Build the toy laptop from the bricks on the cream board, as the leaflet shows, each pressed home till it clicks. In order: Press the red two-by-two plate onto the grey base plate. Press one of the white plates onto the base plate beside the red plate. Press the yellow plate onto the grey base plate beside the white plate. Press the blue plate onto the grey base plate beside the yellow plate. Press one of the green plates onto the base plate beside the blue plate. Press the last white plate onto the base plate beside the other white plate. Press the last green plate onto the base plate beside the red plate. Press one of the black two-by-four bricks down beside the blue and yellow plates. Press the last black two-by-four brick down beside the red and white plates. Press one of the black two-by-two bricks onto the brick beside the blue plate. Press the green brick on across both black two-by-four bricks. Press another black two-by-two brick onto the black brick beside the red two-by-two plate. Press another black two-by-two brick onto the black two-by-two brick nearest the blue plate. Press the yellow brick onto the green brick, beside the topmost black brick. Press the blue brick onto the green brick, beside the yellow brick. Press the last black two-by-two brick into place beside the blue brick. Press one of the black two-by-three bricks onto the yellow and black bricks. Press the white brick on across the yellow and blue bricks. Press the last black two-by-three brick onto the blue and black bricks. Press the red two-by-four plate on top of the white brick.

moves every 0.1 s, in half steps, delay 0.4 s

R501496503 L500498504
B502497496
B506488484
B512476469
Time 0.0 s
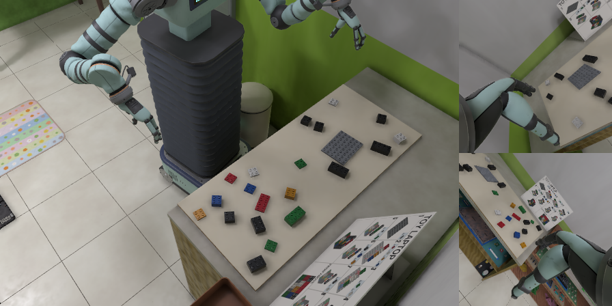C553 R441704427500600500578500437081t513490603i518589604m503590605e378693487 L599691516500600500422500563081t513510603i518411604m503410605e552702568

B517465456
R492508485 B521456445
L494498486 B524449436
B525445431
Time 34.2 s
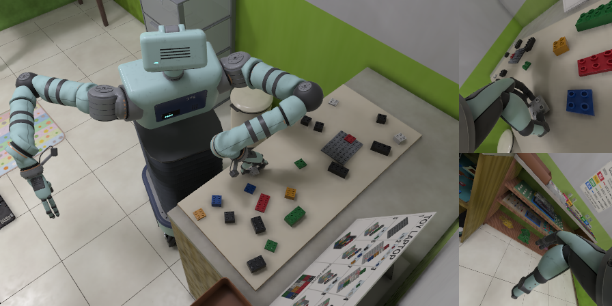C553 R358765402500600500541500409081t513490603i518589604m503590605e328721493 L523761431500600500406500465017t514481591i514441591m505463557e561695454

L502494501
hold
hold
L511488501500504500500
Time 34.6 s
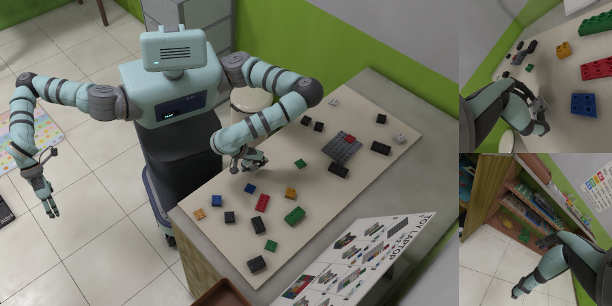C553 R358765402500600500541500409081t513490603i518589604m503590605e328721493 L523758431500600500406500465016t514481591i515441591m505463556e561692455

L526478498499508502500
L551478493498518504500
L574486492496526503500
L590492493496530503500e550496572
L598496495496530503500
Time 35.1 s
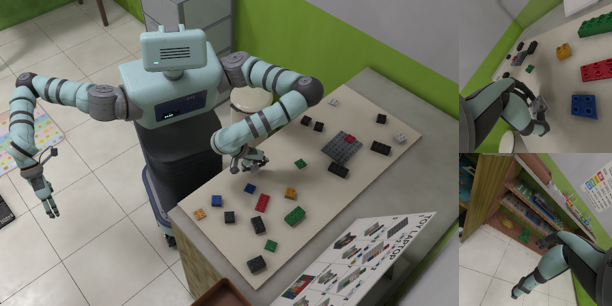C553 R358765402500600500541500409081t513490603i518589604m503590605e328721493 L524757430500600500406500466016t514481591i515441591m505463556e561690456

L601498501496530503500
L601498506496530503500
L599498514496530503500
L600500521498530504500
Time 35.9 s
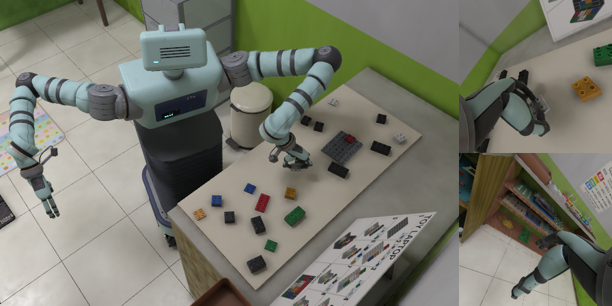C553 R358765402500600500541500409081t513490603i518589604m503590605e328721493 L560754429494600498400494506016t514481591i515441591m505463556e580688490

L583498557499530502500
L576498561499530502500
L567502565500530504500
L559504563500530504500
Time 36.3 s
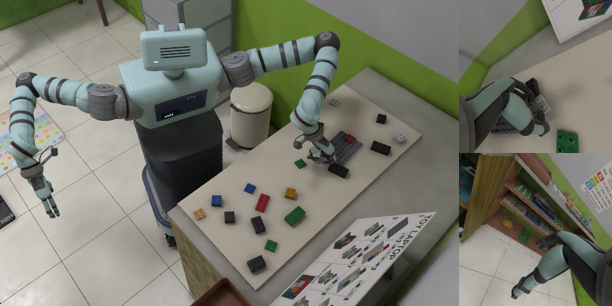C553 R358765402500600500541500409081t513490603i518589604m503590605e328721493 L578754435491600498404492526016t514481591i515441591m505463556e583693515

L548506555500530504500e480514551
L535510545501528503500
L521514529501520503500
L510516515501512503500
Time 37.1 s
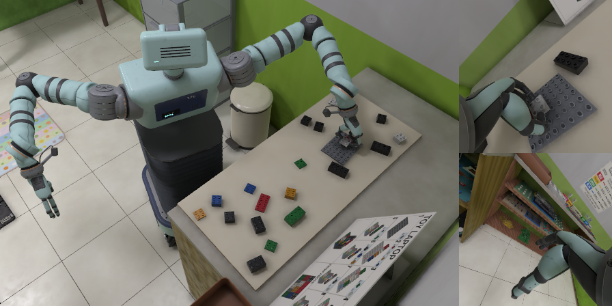C553 R358765402500600500541500409081t513490603i518589604m503590605e328721493 L606758459485599503426486566016t514481591i515441591m505463556e575697544

hold
L497498501
L496498500
hold
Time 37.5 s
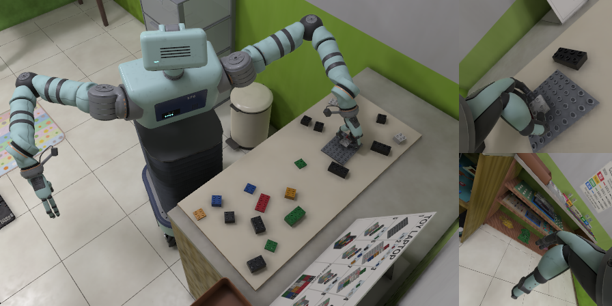C553 R358765402500600500541500409081t513490603i518589604m503590605e328721493 L606759460485599504428486568016t514481591i515441591m505463556e574697544

hold
L499496502
hold
L501498503
L503502504501498503500
L502502505
L500502504502500501500
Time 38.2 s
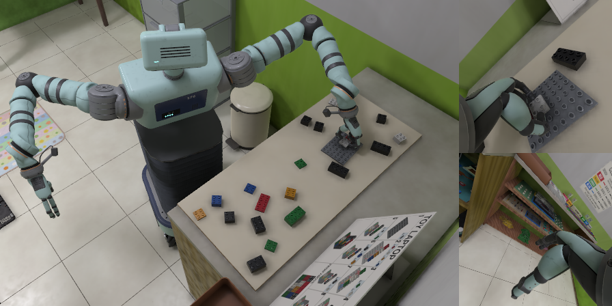C553 R358765402500600500541500409081t513490603i518589604m503590605e328721493 L606759460485599504428486568016t514481591i515441591m505463556e574697544

L499502502
L502502501
hold
L499500502
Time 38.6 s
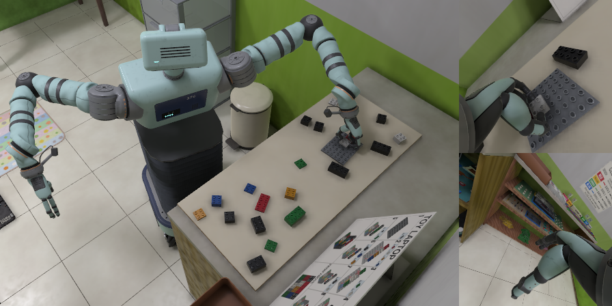C553 R358765402500600500541500409081t513490603i518589604m503590605e328721493 L606760460483599504428485567016t514481591i515441591m505463556e575697544

L499500502
L499500502
L499500502
hold
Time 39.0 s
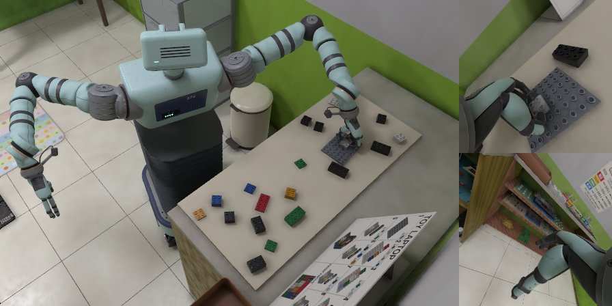C553 R358765402500600500541500409081t513490603i518589604m503590605e328721493 L607761460483598505428485567016t514481591i515441591m505463556e575697543

L499500502
hold
hold
L499498502t500499499i500502500
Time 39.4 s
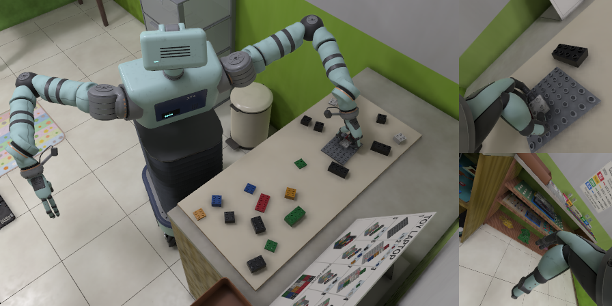C553 R358765402500600500541500409081t513490603i518589604m503590605e328721493 L607761460484599505428485567016t514481591i515441591m505463556e575697543

L499496502t500501500i500501500
Li500499500
L499496502498500499500t500502500i500498500
L497490501496502491500t500502500
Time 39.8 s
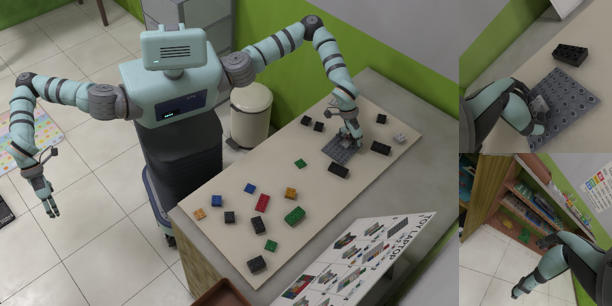C553 R358765402500600500541500409081t513490603i518589604m503590605e328721493 L607761460484599505428485567016t514481591i515441591m505463556e575697543

L496484503496504482500t500497500i500503501m500500506
L496482503495504479500t500495500i500504501
L497484501495504479500i500505500
L500490500496502486500t500496500i500505500
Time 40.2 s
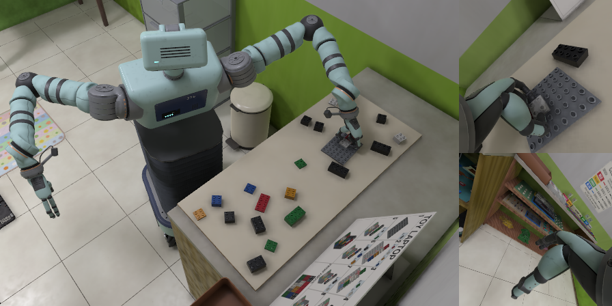C553 R358765402500600500541500409081t513490603i518589604m503590605e328721493 L607761460485599504428486568019t514483591i515440591m505463556e575697543

Li500505500
L499496502t500498500i500505500
Lt500498500i501505500
Lt500497500i501505500
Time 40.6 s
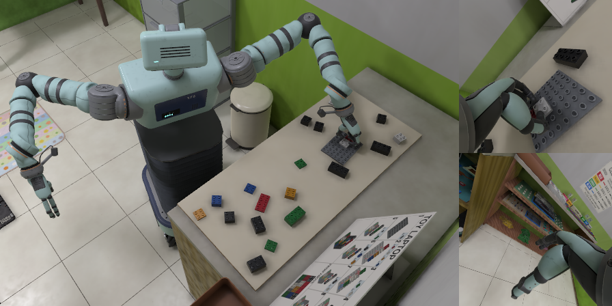C553 R358765402500600500541500409081t513490603i518589604m503590605e328721493 L607758460500600501429499570013t514479591i515444592m505463562e573697547

Lt500496500i500505500
Lt500496500i500505500
Li500505499
Lt500496499i501504499
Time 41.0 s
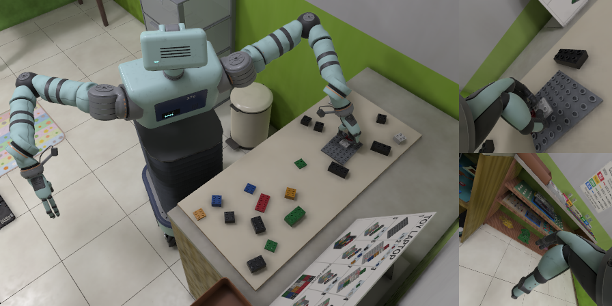C553 R358765402500600500541500409081t513490603i518589604m503590605e328721493 L607758460500600500428500570007t514476591i515450592m505463562e573697547

Lt500496499
Lt500495500
Lt500496500i500501500
Lt500496500
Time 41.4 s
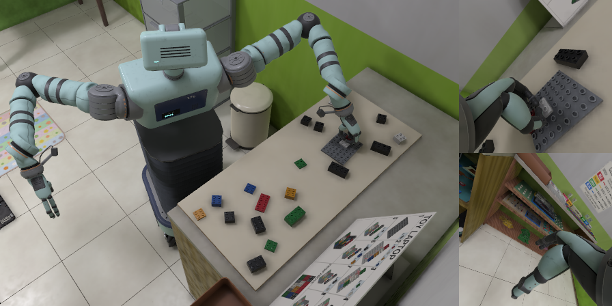C553 R358765402500600500541500409081t513490603i518589604m503590605e328721493 L607758460500600500428500570000t514472591i516455592m505463562e573697547

L499498502
L499500502t501495497i501505497m500500499
L499502502t501498498i501503498m500500497
L499504502i500503498
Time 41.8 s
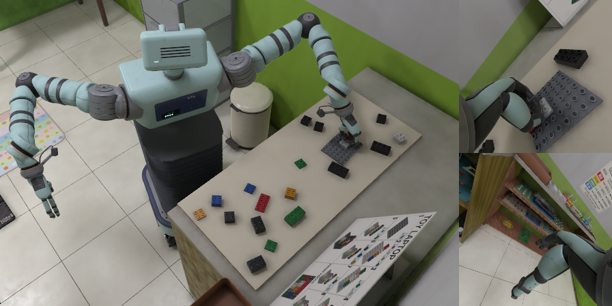C553 R358765402500600500541500409081t513490603i518589604m503590605e328721493 L607758460500600500429500570000t514467591i516457592m505463562e573697547

L499506502m500500497
L499508502m500500498
L499512502m500500498
L499516502t501495498i501505498m500500499
L500520504t501488493i502511493
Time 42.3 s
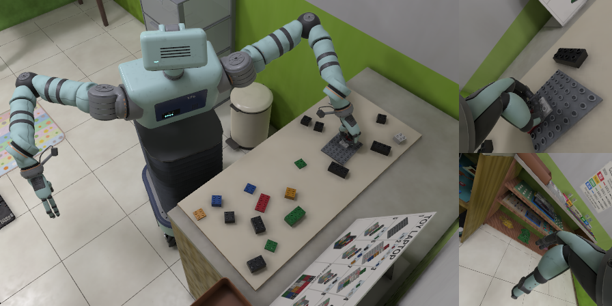C553 R358765402500600500541500409081t513490603i518589604m503590605e328721493 L607759460500600500429500570000t515466590i517457591m505463560e573697547

L500526504t503482488i504516488m500500498
L499528502t503481488
L499530502t503482489m500500498
L501526503m500500498
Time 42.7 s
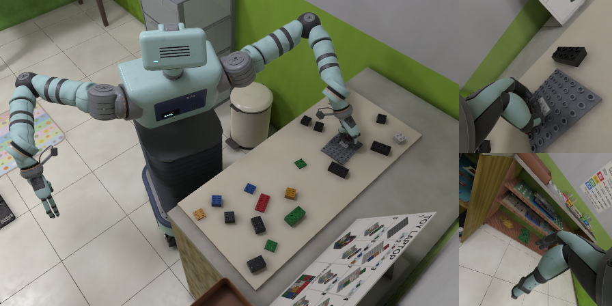C553 R358765402500600500541500409081t513490603i518589604m503590605e328721493 L607760460501600500429501570000t515467590i516458590m505463558e573697546

L501508503m500500498
L501490503i504516490e498504504
L501482503t502489494i502509494m500500501e498508508
L498480504t500502499i499494499m500502503e498502504
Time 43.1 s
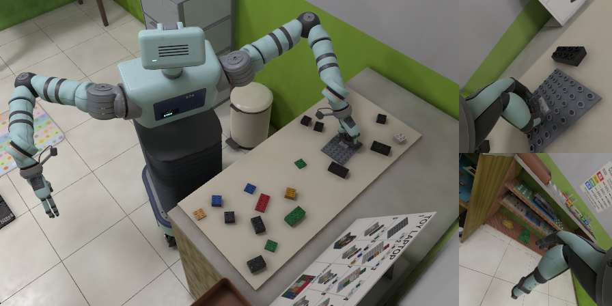C553 R357765402501600500541500409081t513490603i518589604m503590605e328721492 L607761460501600498429502570000t515466589i516458589m505463556e573697546

Lt499512500i498484501m500500505
Lt499513500i498483501m500500504
L500496500t499512502m500500503
Lm500500504
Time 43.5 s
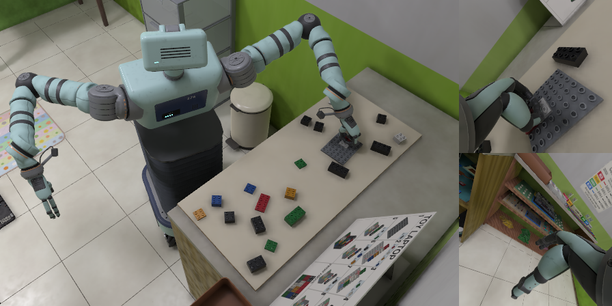C553 R358765401500600501541500409081t513490603i518589604m503590605e328721493 L607759460500600500429500570000t515466590i516458591m505463554e573698547

Lt500503501
hold
hold
L501498503
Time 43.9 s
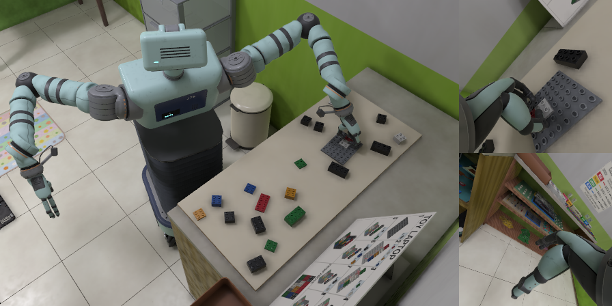C553 R358765402500600500541500409081t513490603i518589604m503590605e328721493 L607758460500600500429500570012t514477590i514442591m505464559e573698547

L501498503
hold
hold
L490486493t499506500i499495500
L481476481500502500500t499508500i499493500
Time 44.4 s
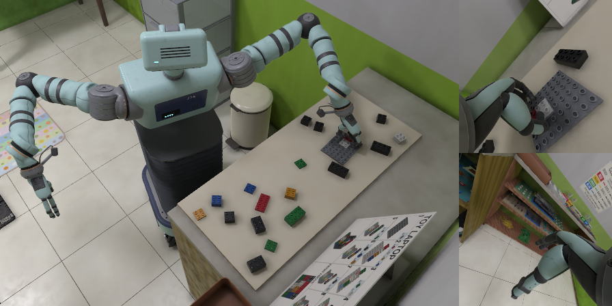C553 R358765402500600500541500409081t513490603i518589604m503590605e328721493 L607758460500600500429500570015t514480591i514440591m505464562e573698547

L462478460
L445486442500504500500
L434494431500506500500
L427496428
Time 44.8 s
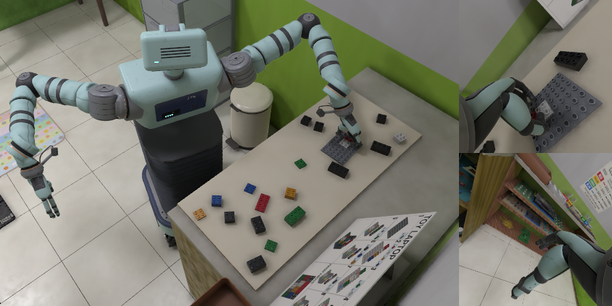C553 R358765402500600500541500409081t513490603i518589604m503590605e328721493 L606756459500600500429500570020t513483591i514438591m505464562e573698547

L425496429500504500500
L424498430500506500500
L420498433499506502500e517486412
L419498435499504502500
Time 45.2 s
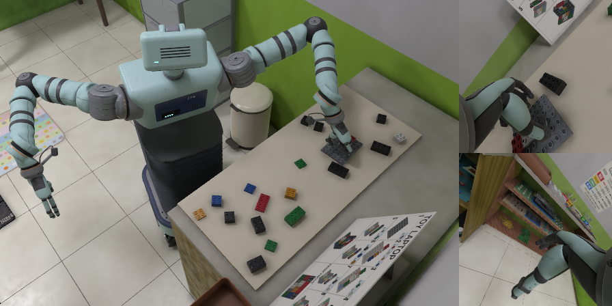C553 R358765402500600500541500409081t513490603i518589604m503590605e328721493 L594754446500600501431500572027t513488591i513434591m505464562e577696538

L417496438498504499500
L414498441500504500500
L413498443499506502500
L412498444499506502500e483488403
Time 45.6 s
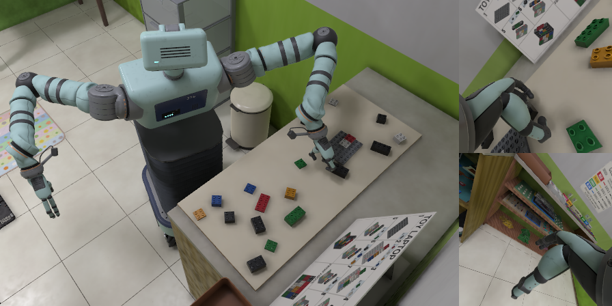C553 R358765402500600500541500409081t513490603i518589604m503590605e328721493 L576754430500600501433499575027t513488591i513434591m505464562e582694520

L412498449500504500500e474486400
L408498451498504499500
L406498455497506501500
L407496458499506502500
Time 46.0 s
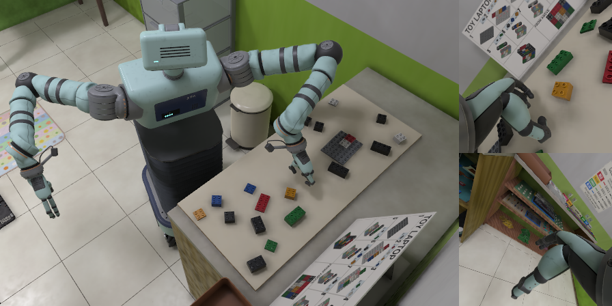C553 R358765402500600500541500409081t513490603i518589604m503590605e328721493 L558754416500600501436499577027t513488591i513434591m505464562e582691498

L405498461
L403498465499504502500
L402498467500506500500
L402498471500506500500
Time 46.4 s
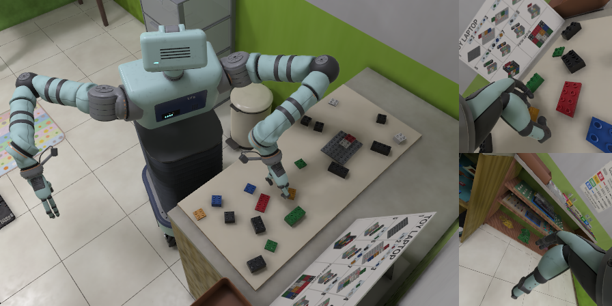C553 R358765402500600500541500409081t513490603i518589604m503590605e328721493 L537754405500600500439500579027t513488591i513434591m505464562e575689477

L400496475497506501500
L401498477
L402498480499504502500
L405498484499506502500
